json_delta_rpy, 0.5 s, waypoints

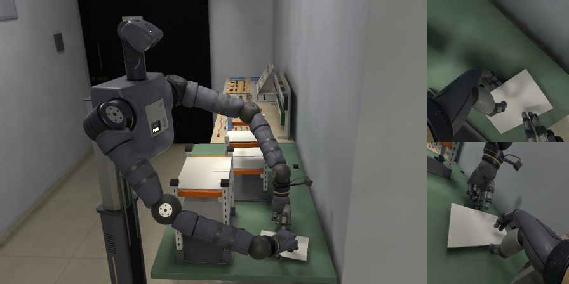R 597 2 37, 7 46 -89, 39 81 45, 41, tips 14 18 124, 24 74 125, 6 74 125, -10 40 66, -21 39 60. L 571 113 45, 13 -71 -70, 6 -70 71, 41, tips 15 -19 124, 24 -75 126, 7 -75 125, -10 -40 66, -21 -39 60. Base. Camera 846 -1140 903, -38 85 -36, 92 39 -4

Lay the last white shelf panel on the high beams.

{"right": {"position": {"x": 0.7, "y": 0.2, "z": 21.4}, "rotation": {"roll": 0.5, "pitch": 0.1, "yaw": 0.0}, "grip": 0.27, "thumb": {"thumb_x": 4.0, "thumb_y": 9.1, "thumb_z": -1.0}, "index": {"index_x": -0.1, "index_y": -0.2, "index_z": 0.0}, "ring": {"ring_x": 0.0, "ring_y": 0.0, "ring_z": -0.6}, "little": {"little_x": 0.2, "little_y": 0.0, "little_z": 0.1}}, "left": {"position": {"x": 0.9, "y": -4.4, "z": 20.3}, "rotation": {"roll": -0.2, "pitch": -0.1, "yaw": 0.0}, "grip": 0.38, "thumb": {"thumb_x": 0.1, "thumb_y": -0.1, "thumb_z": 0.0}, "index": {"index_x": -0.6, "index_y": 2.9, "index_z": -0.6}, "middle": {"middle_x": -1.0, "middle_y": 4.0, "middle_z": 0.0}, "ring": {"ring_x": -0.1, "ring_y": -0.2, "ring_z": -0.4}, "little": {"little_x": 0.2, "little_y": -0.4, "little_z": -0.1}}}
